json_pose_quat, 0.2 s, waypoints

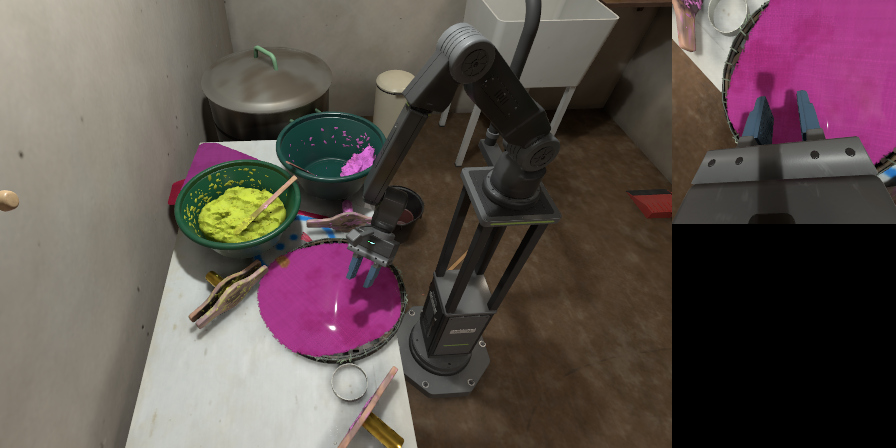R 384 183 842, 39 55 -74, 81 -58 0, 32. Camera 481 690 1599, -5 -66 -75, -100 7 1
{"arm": {"position": [0.384, 0.183, 0.842], "rotation": [0.165, -0.830, -0.426, -0.321], "gripper": 0.032}}

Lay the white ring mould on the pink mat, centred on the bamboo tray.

{"arm": {"position": [0.403, 0.233, 0.843], "rotation": [0.191, -0.792, -0.489, -0.311]}}
